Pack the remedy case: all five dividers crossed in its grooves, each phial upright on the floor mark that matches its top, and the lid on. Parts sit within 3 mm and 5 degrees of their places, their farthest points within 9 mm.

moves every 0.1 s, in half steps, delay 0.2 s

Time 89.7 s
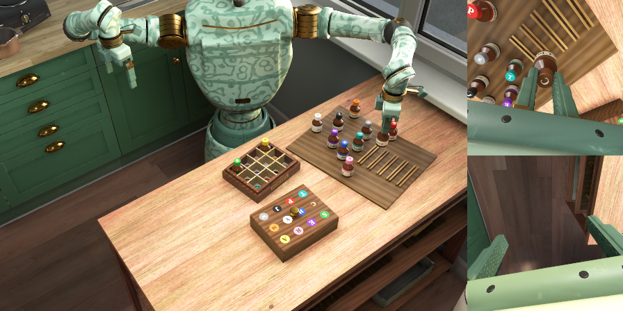C545 R400732566500600500572500431110e359712614 L602768537501600500480500402021e623724608

L393500485500494500500
L393500485500494500500
L392498483499494503500
L394498483499494503500
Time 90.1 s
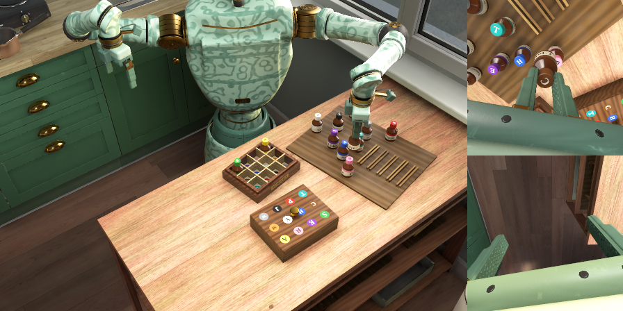C545 R400732565500600500572500431110e359712614 L579769534501600500485501401021e617722597

L394498485500494500500
L394498485500494500500e438478448
L393498485498494501500
L394498485498494501500
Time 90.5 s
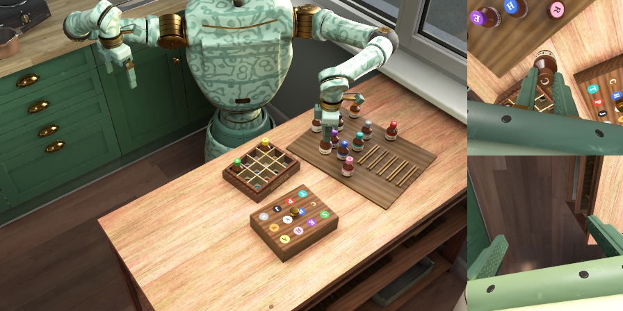C545 R400732565500600500572500431110e359712614 L555769531501600501490501401021e606719585

L394496483500494500500
L392496483500494500500
L394498485498494501500
L394498485498494501500
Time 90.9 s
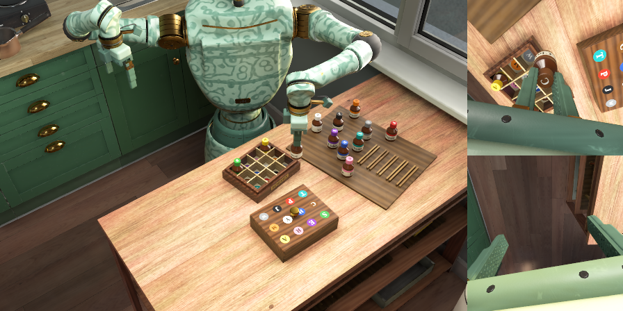C545 R400732565500600500572500431110e359712614 L532768527501600501494501400021e590715575

L394500485
L399502485498496501500
L412504486
L431508489
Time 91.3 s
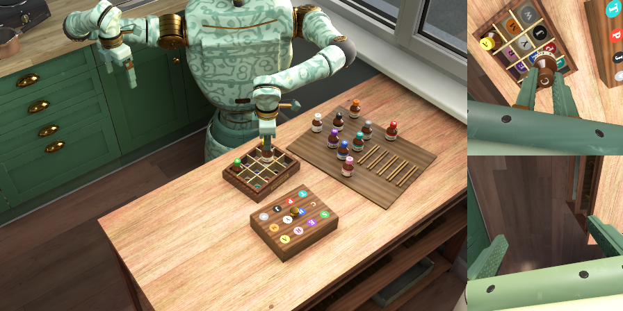C545 R400733565500600500572500431110e359712614 L509769524501600501498501400021e570714567

L457510494
L477510496
L492506497
hold
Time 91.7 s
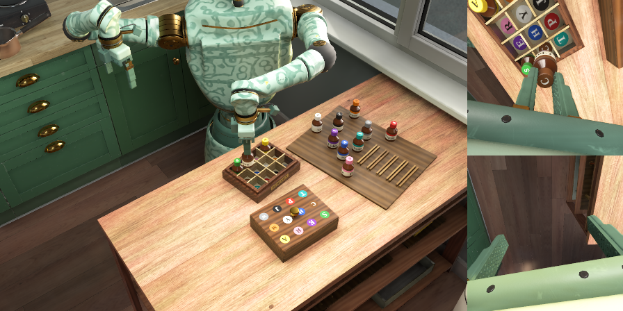C545 R400733565500600500572500431110e359712614 L496771522501600500499501400021e555716565

hold
L501498502
L501500502
L503508501
L503520501
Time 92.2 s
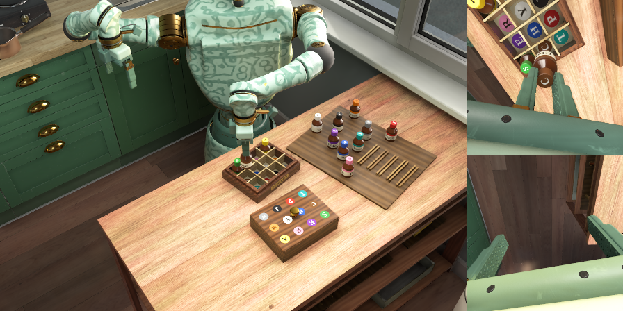C545 R400733566500600500572500431110e359712614 L495772522500600500499500400021e553717565

L503538503
L502550504
L501548502
L501542502
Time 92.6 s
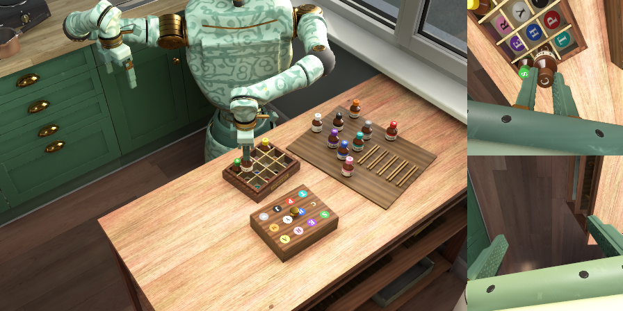C545 R400733566500600500572500431110e359712614 L495778522500600500499500400021e554720565

L501538502
L501536502
L501532502
L500524500
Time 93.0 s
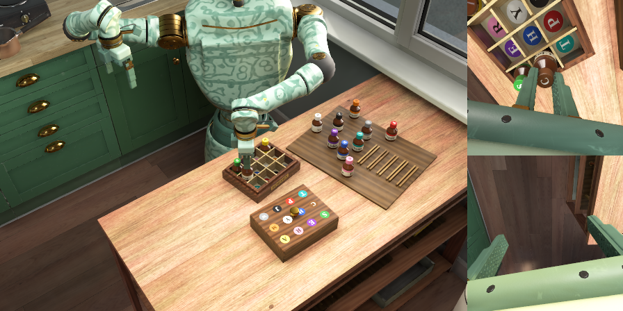C545 R400733566500600500572500431110e359712614 L495787522500600500499500400021e555726564

L501516502
L501508502498500501510
hold
hold
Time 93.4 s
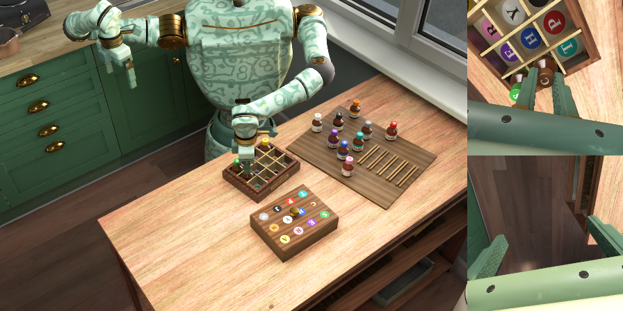C545 R400733565500600500572500431110e359712614 L495792522500600500499500400024e555729564

L500500500
hold
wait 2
L501486502
L501472502
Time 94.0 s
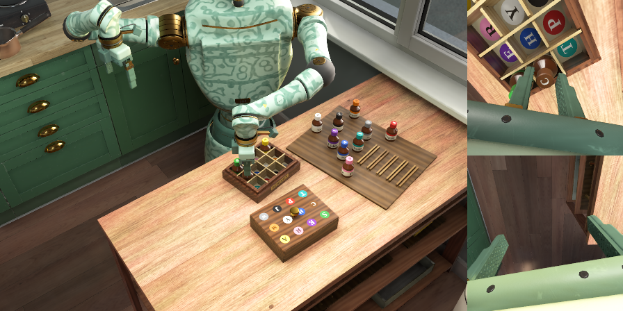C545 R400733566500600500572500431110e359712614 L495793522500600500499500400031e555730564

L508460503
L521454509e523464504
L549460519
L572474529503500501507
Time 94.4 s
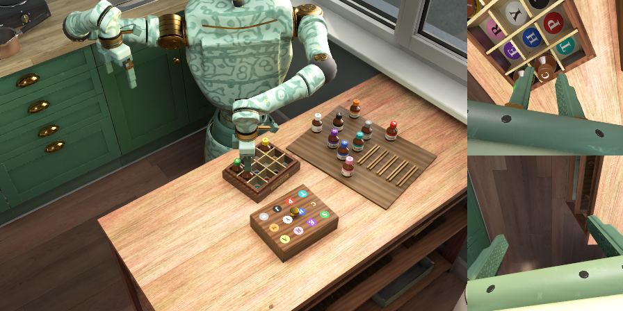C545 R400733565500600500572500431110e359712614 L497786523500600499499499400031e556727564

L592488534503498501500
L599496537500496500500
L603498540502496499500
L603498540502496499500
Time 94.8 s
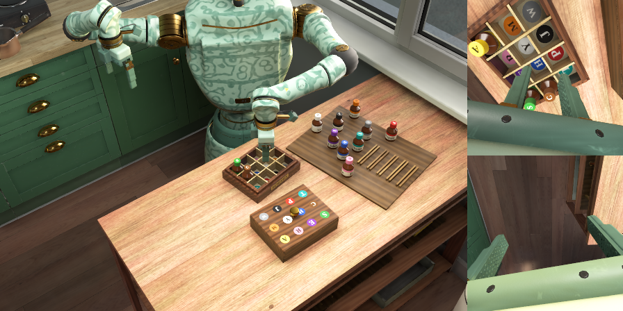C545 R400733565500600500572500431110e359712614 L513782528499600499500499400038e572721567

L603500540502496499500
L605502540502496499500
L605500540502496499500
L603500540502496499500
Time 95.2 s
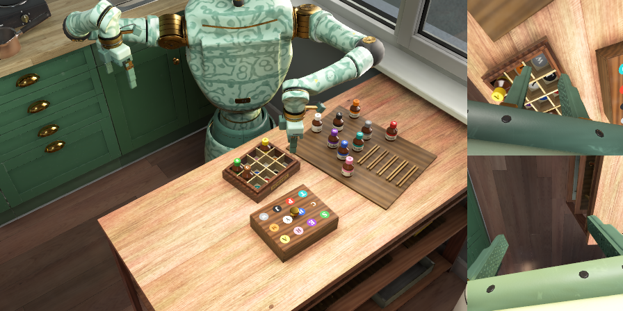C545 R400733565500600500572500431110e359712614 L535781537499600499503499400038e594721576

L603500540502496499500
L603500540502496499500
L605500540502496499500
L605500540502496499500
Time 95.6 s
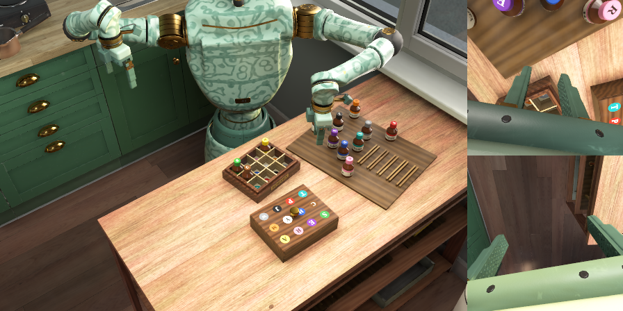C545 R400733566500600500572500431110e359712614 L557781545499600500506500400038e611722590

L605502540502496499500
L602502538500496500500
L602502538499496498500
L597502538
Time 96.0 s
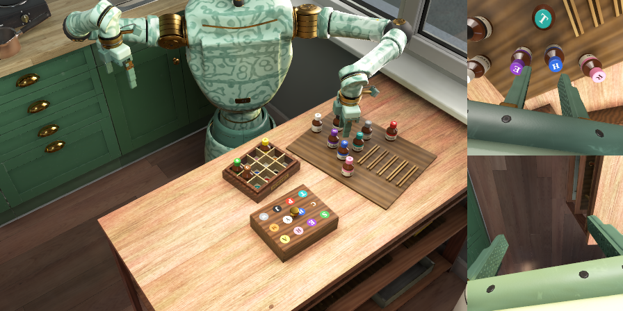C545 R400733566500600500572500431110e359712614 L579781553499600500509500400038e624725608

L584506533502498499500
L566510525
L543512515
L523512510
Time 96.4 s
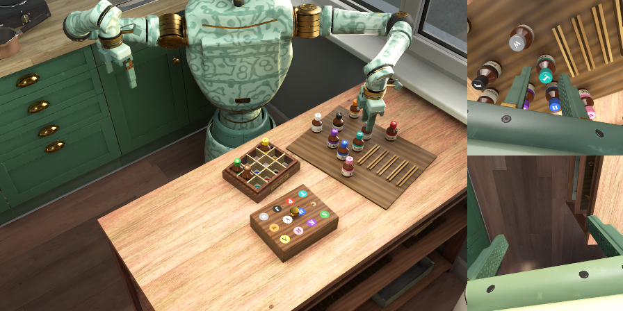C545 R400732566500600500572500431110e359712614 L599782560499600500511500401038e630728625

L510506504
hold
hold
hold
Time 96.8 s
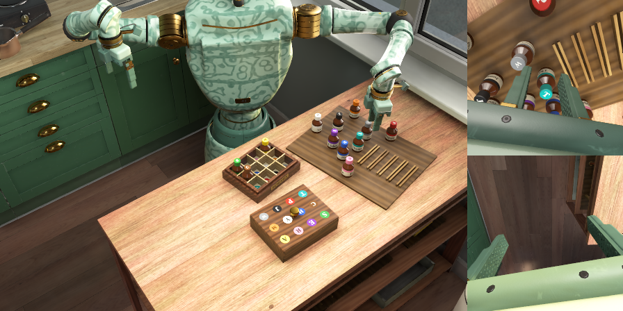C545 R400732566500600500572500431110e359712614 L604784561499600500511500401038e631729629

B501498502
B504491507
B509480515
B513470523
B517461530
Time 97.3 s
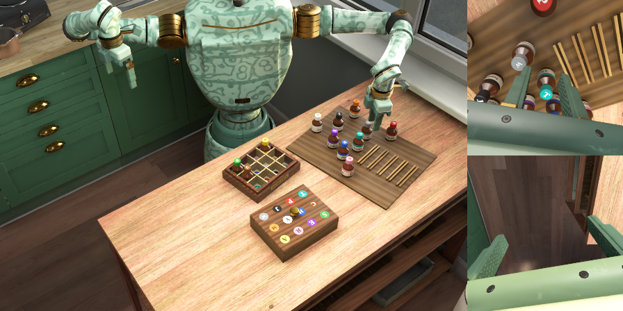C545 R400732564500600500573500431110e358712612 L603785562499600500512500401038e630729630

B521454536
B525448542
B527444545
B528441547
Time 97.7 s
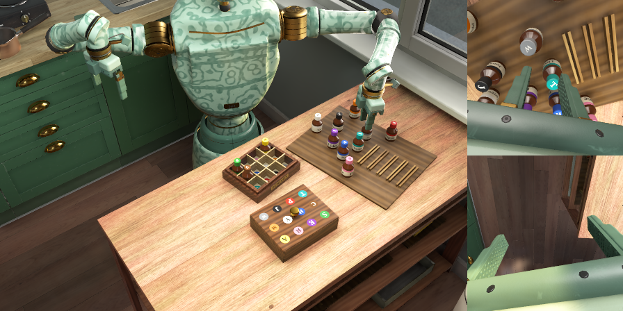C545 R393732548500600500578500438110e348712592 L596784563500600500520500402038e617729633

B529440547
B529441547
B527443545
B524447542
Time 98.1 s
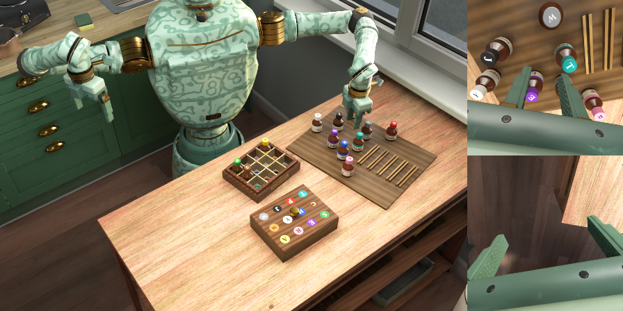C545 R386732521500600500586500449110e336712558 L585784564500600500533500406038e596729636

B522453537
B518461531
B514469524
B509479516
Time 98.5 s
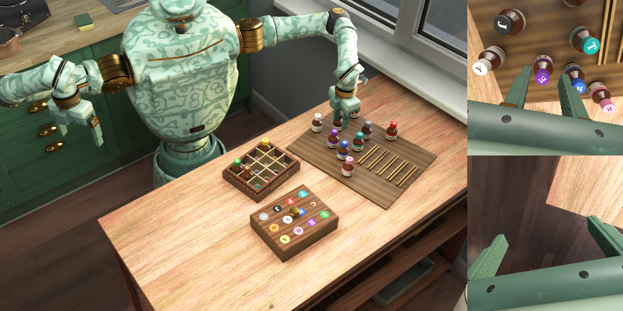C545 R383733495500600500592500461110e329712526 L575784564500600500545500411038e577729637

B505489508
hold
hold
hold
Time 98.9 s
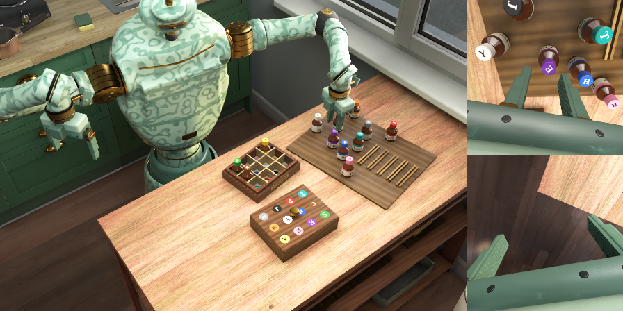C545 R383733484500600500594500466110e327712513 L571784563500600500550500413038e569729636

hold
hold
L502506499
L505514496
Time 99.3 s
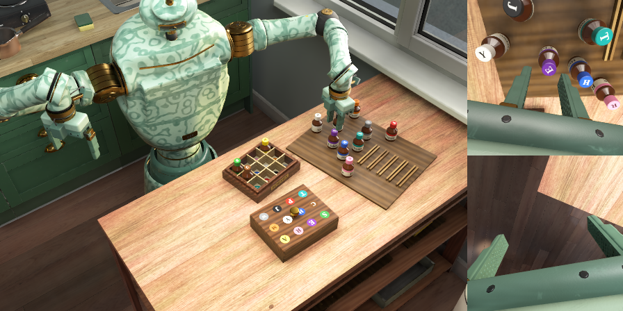C545 R383732485500600500594500466110e327712513 L571784563500600500550500413038e569729636

L504522494
L502528495
L502526499
L501520502499500498500
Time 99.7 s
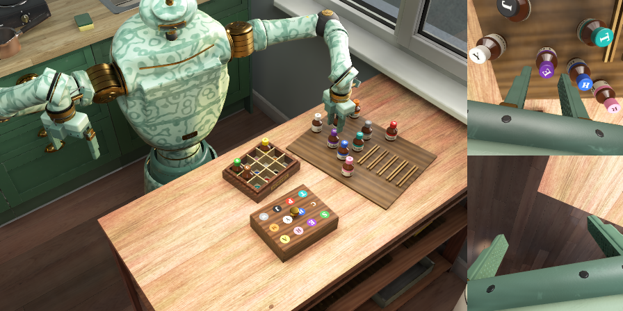C545 R383732485500600500594500466110e327712513 L572787562499600500550501413038e569730635

L500512500
L500508500
hold
hold
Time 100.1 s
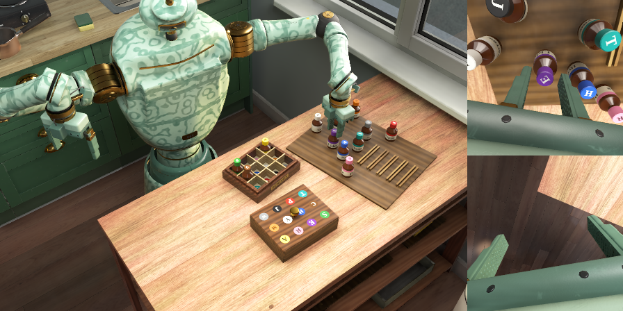C545 R383732485500600500594500466110e327712513 L572792562500600500550500413038e569731634

L499498503500500500474
hold
L500500500
hold
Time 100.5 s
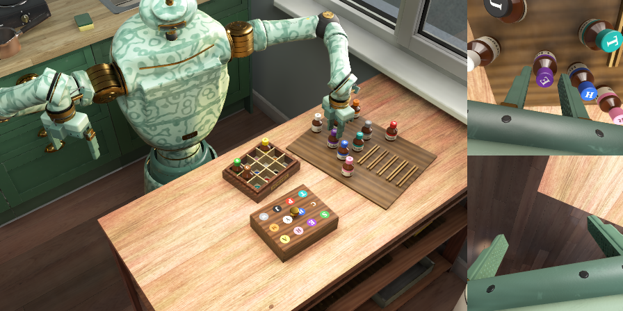C545 R383732485500600500594500466110e327712513 L572793562500600500550500413026e569731634

hold
hold
L500488500
L500474500
L498448501
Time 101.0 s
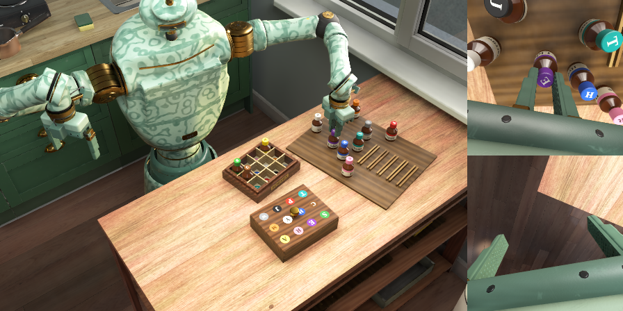C545 R383732485500600500594500466110e327712513 L572793562500600500550500413021e569731634

L496428500
L485420495
L468424491500498500500
L443440482500494500500
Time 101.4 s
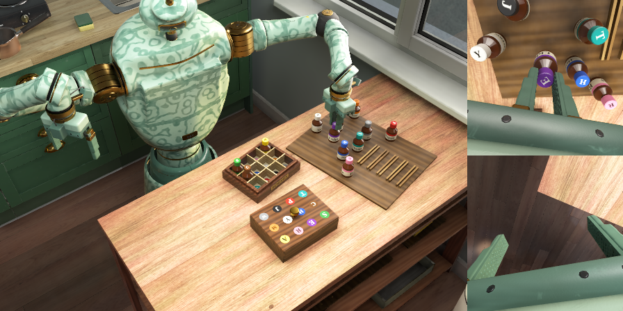C545 R383732485500600500594500466110e327712513 L572782562500600500550500413021e569729635

L418458473501490502500
L403476468501490502500e506472450
L398490468500490500500
L397496469500488500500
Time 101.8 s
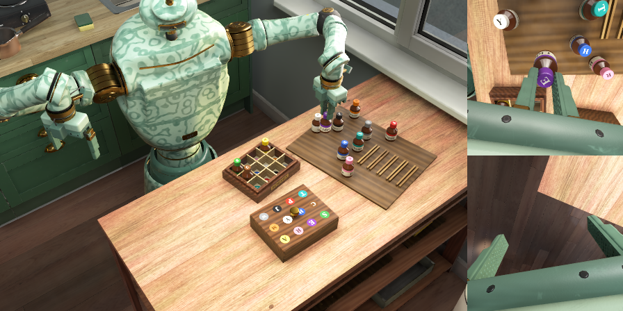C545 R383732485500600500594500466110e327712513 L560770558500600500553500415021e570725630

L397500469501488502500
L398500466501488502500
L398500466500490500500
L397498469498490501500
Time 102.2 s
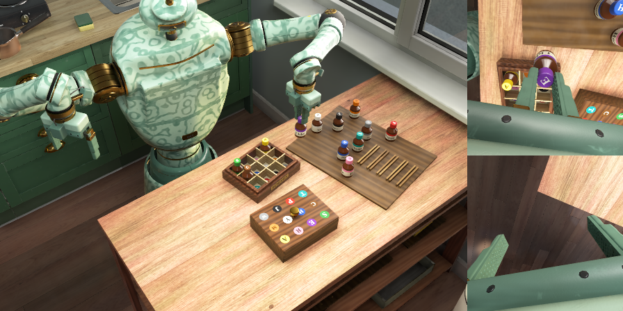C545 R383732485500600500594500466110e327712513 L538768551501600500560500420021e570719616

L397498469499488503500
L398502468501488502500
L401504469500492500500
L413506473498494501500
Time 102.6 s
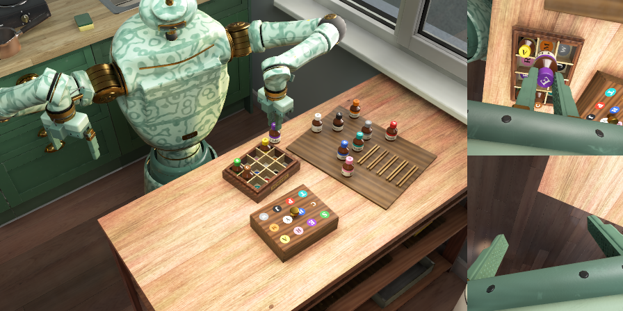C545 R383732485500600500594500466110e327712513 L517768544501600500567500425021e567713597

L433508478
L455512486
L475512493
L490508497
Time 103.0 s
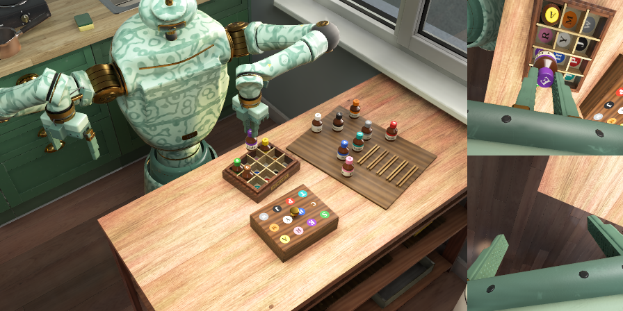C545 R383733485500600500594500466110e327712513 L498770539501600500570500429021e558709580

hold
hold
hold
L500508500
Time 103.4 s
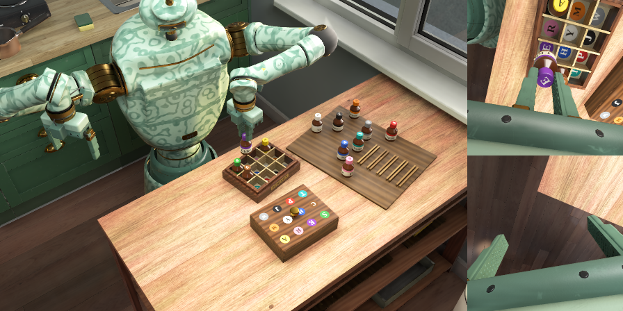C545 R383732485500600500594500466110e327712513 L495772538500600500570500429021e557710577

L502520499
L502536499
L503548501
L503548501
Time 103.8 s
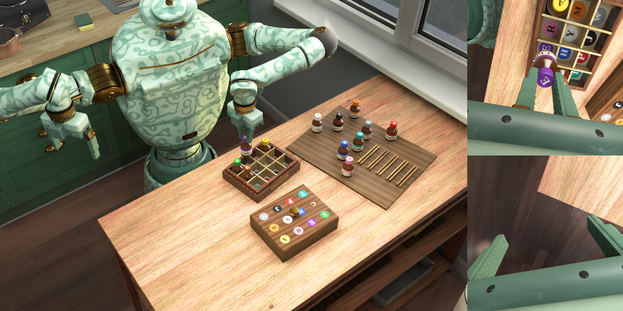C545 R383732485500600500594500466110e327712513 L495775537500600500570500429021e557711576

L503542501
L500536500
L500536500
L500532500
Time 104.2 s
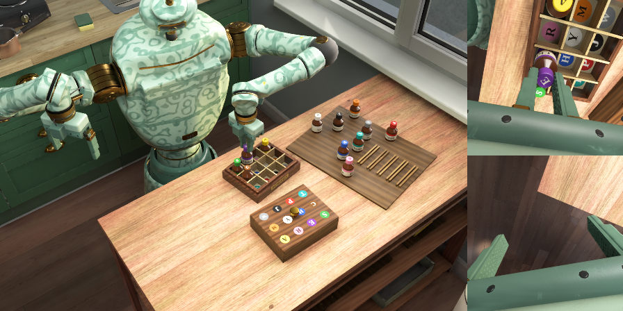C545 R383732485500600500594500466110e327712513 L496785537500600500570500429021e558718575

L501524502
L499516503
L499508503500500500510
L500504500
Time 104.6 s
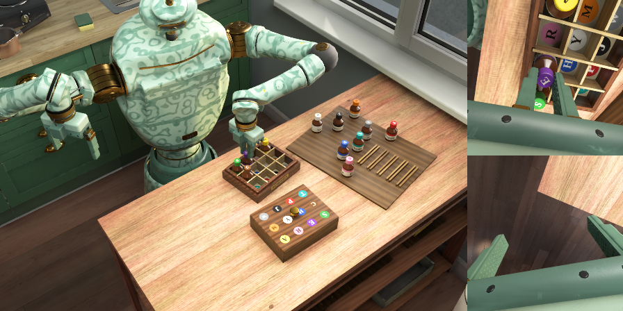C545 R383733485500600500594500466110e327712513 L496791537500600500570500429021e558723574

L500500500
hold
hold
hold
L501486502
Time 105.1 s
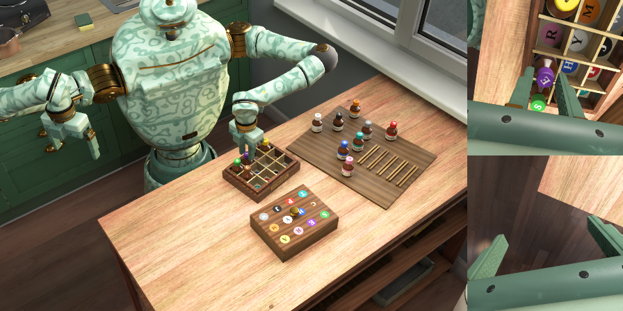C545 R383733485500600500594500466110e327712513 L496792537500600500570500429031e558724574

L503474501
L514460498
L531456496
L562462494
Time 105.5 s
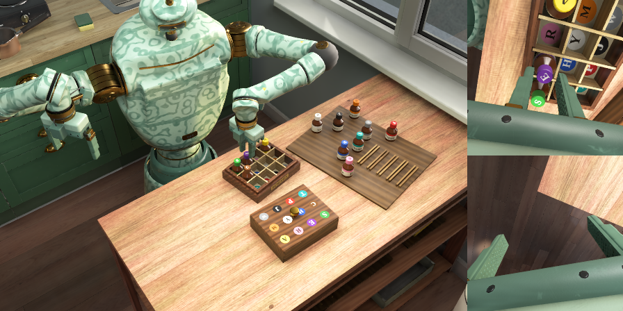C545 R383733485500600500594500466110e327712513 L496788537500600500570500429031e558722574

L588476492500500500507
L602490491
L608496491
L610500490
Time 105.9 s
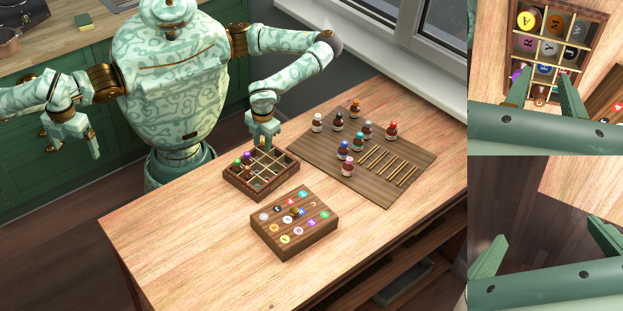C545 R383732485500600500594500466110e327712513 L511781535500600500570500429038e563719584

L610500490
L610500490
L610500490
L610500490
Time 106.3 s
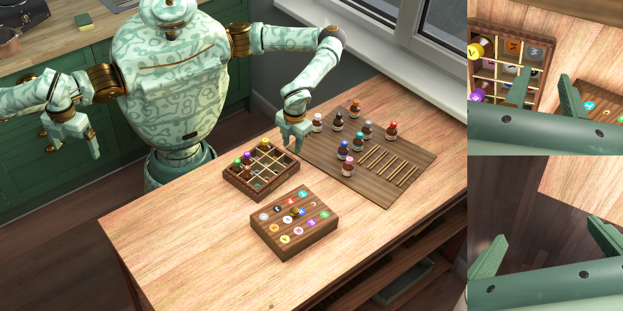C545 R383732485500600500594500466110e327712513 L535781533500600500570500429038e568722597

L610500490
L608500489
L605502488
L591506489
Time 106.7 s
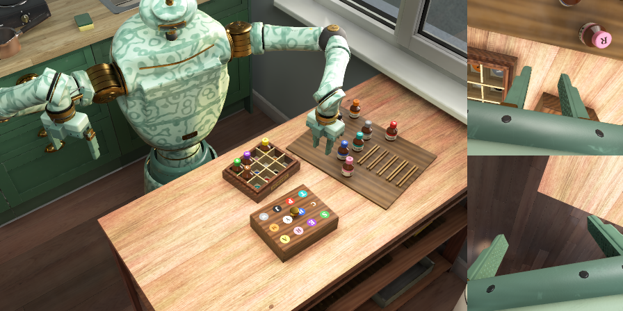C545 R383732485500600500594500466110e327712513 L559781530499600500570501429038e570725602

L572508492
L547512494
L524512497
L510508498
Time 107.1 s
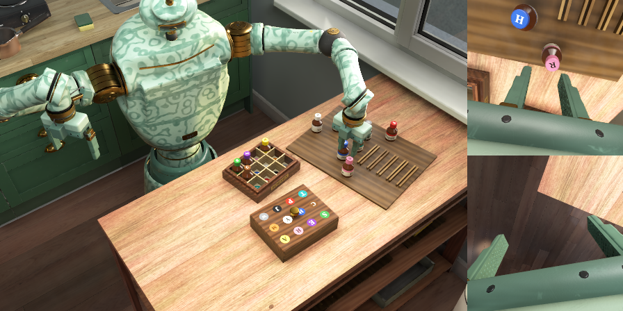C545 R383732485500600500594500466110e327712513 L577783528500600500570501429038e569727601

hold
hold
hold
L498506501
L496514500
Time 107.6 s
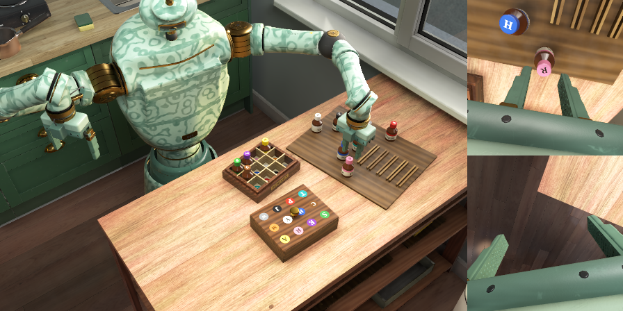C545 R383732485500600500594500466110e327712513 L579785528500600500570500429038e569729600

L496524500
L497528499
L498526501
L498520501
